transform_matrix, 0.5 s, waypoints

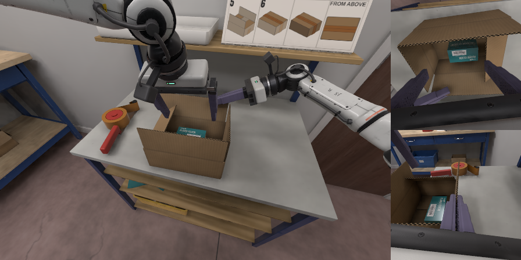R 602 -37 979, 6 91 -41, 97 -16 -20, 3. L 479 38 1021, 32 -15 -93, 15 98 -10, 128. Base. Head 3 46. Camera 151 5 1295, 70 4 -72, 5 -100 0
right matrix: 0.248 0.967 0.060 0.602 0.386 -0.156 0.909 -0.037 0.888 -0.202 -0.412 0.979; gripper: 0.003
left matrix: -0.934 0.154 0.323 0.479 0.111 0.983 -0.149 0.038 -0.340 -0.104 -0.935 1.021; gripper: 0.128
base: 0.000 0.000 0.000
head: 0.051 0.798

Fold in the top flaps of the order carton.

right matrix: 0.255 0.965 0.057 0.602 0.387 -0.156 0.909 -0.037 0.886 -0.209 -0.413 0.979; gripper: 0.000
left matrix: -0.918 0.150 0.368 0.467 0.211 0.969 0.130 -0.033 -0.337 0.197 -0.921 1.037
